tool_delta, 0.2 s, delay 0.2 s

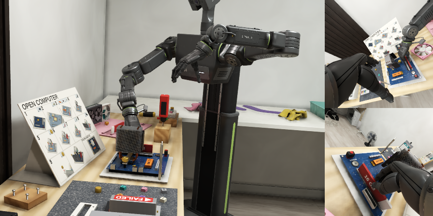R -79 447 1426, 6 100 -6, 30 -8 -95, 0, tips 18 33 103, 19 47 106, 5 42 105, -8 33 48, -18 34 44. L 101 162 1346, 0 100 0, 97 0 23, 81, tips 13 10 103, 18 -89 104, 3 -90 105, -11 -90 102, -24 -88 86. Base. Camera 513, 1 20 98, 100 -6 0

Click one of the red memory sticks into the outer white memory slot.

R500498514500500500500t504543465i495474484m497477481r500500500l500500500 L500500500500500500500 B500500500
